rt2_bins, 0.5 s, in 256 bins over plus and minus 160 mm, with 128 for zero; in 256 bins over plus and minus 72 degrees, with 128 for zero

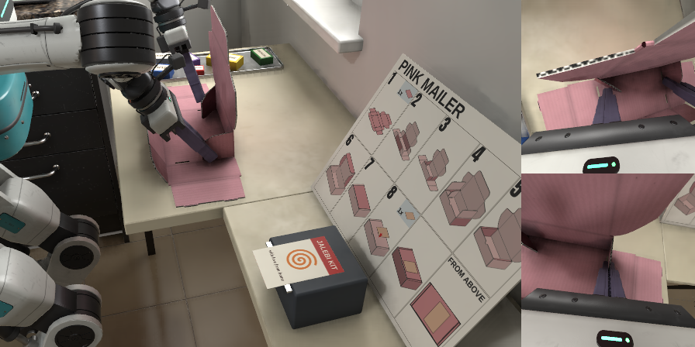R 474 -100 19, 59 1 -81, 1 -100 0, 2. L 491 103 49, 25 -29 -93, -11 -96 26, 0. Base. Camera 337 -970 607, 22 78 -59, 96 -27 1

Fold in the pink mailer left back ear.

0 128 128 134 128 128 128 255 138 112 142 133 132 126 255 128 128 128
